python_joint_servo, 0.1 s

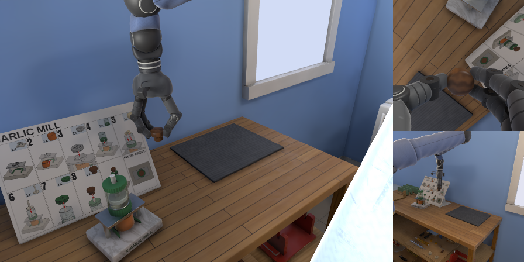R joints 111 4 -111 93 -70 19 128, 734 151 227, 0 0 -100, 63 77 0, 30, tips 0 -26 176, 15 26 178, -15 27 178. Torso joints 757. Base. Camera 22 327 583, 82 -34 -45, -41 -91 -5
arm.servo_j([1.932, 0.076, -1.933, 1.628, -1.223, 0.331, 2.230])
arm.gripper.move(0.030)
arm.move_thumb(0.000, -0.026, 0.176)
arm.move_index(0.015, 0.026, 0.178)
arm.move_middle(-0.015, 0.027, 0.178)
torso.move(0.757)
base.move(0.000, 0.000, 0.000)

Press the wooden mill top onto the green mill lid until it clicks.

arm.servo_j([1.936, 0.011, -1.887, 1.639, -1.236, 0.340, 2.313])
arm.gripper.move(0.015)
arm.move_thumb(0.000, 0.002, 0.164)
arm.move_index(0.015, 0.003, 0.169)
arm.move_middle(-0.015, 0.005, 0.170)
